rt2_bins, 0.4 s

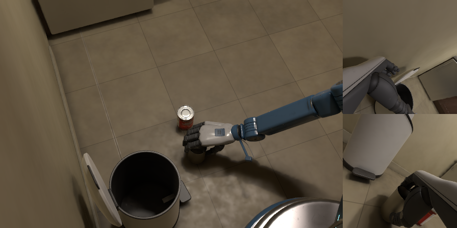R 598 -306 74, 36 15 -92, 84 37 39, 78, tips 22 17 177, 29 116 178, 6 115 178, -17 109 173, -39 110 155. L 549 232 625, 34 -88 -33, -86 -43 27, 136, tips 21 15 175, 30 -148 177, 6 -149 178, -18 -150 173, -40 -147 146. Camera 395 388 1734, 20 -43 -88, -90 -43 0

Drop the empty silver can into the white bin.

0 128 128 128 128 128 128 153 128 142 127 128 120 128 128 120 127 128 126 128 128 127 128 128 128 128 128 128 128 0 128 128 128 128 128 128 128 128 128 128 128 128 128 128 128
